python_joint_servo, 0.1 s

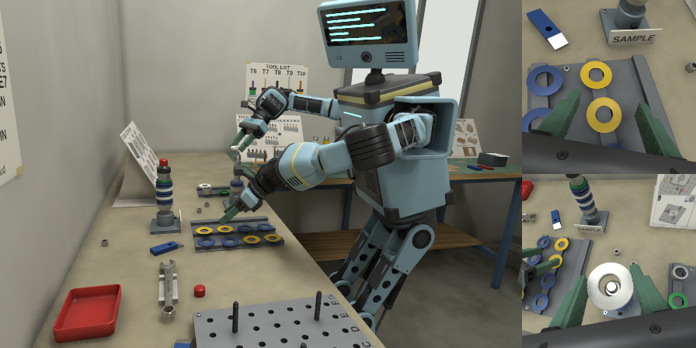R joints 115 31 -94 111 57 -62 -118, 547 -27 232, 62 35 -70, 49 -87 0, 50. L joints 105 48 -113 106 33 -44 -104, 592 218 62, 69 -16 -70, -23 -97 0, 67. Torso joints 473. Base. Camera 619 1209 463, -13 -96 -26, -99 12 4
right.servo_j([2.000, 0.538, -1.633, 1.943, 0.992, -1.075, -2.061])
right.gripper.move(0.050)
left.servo_j([1.841, 0.838, -1.965, 1.847, 0.579, -0.762, -1.820])
left.gripper.move(0.067)
torso.move(0.473)
base.move(0.000, 0.000, 0.000)

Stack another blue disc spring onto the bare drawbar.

right.servo_j([1.972, 0.535, -1.647, 1.940, 0.952, -1.061, -2.047])
right.gripper.move(0.038)
left.servo_j([1.841, 0.837, -1.965, 1.848, 0.579, -0.764, -1.819])
